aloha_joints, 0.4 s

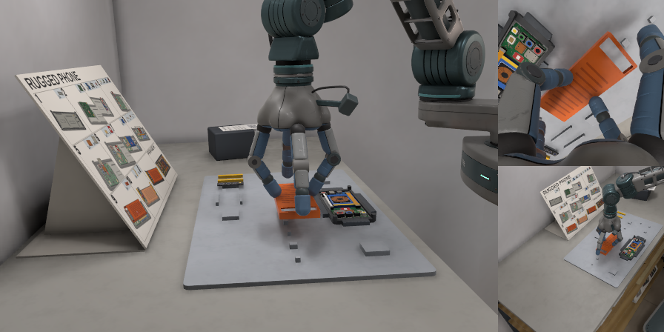R joints 39 -84 37 80 1 62 38, 518 218 73, 1 0 -100, 99 11 1, 39, tips 0 -28 158, 98 0 156, 0 30 158, -97 0 156. Torso joints 537. Camera 524 934 286, 9 -97 -24, -100 -8 -4
[0.678, -1.460, 0.651, 1.403, 0.012, 1.079, 0.664, 0.24, 0.000, -0.028, 0.158, 0.098, 0.000, 0.156, 0.000, 0.030, 0.158, -0.097, 0.000, 0.156, 0.537]

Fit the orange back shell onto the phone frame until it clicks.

[0.933, -1.703, 0.444, 1.777, 0.001, 0.922, 0.662, 0.15, 0.000, -0.022, 0.155, 0.098, 0.000, 0.156, 0.000, 0.020, 0.154, -0.097, 0.000, 0.156, 0.537]
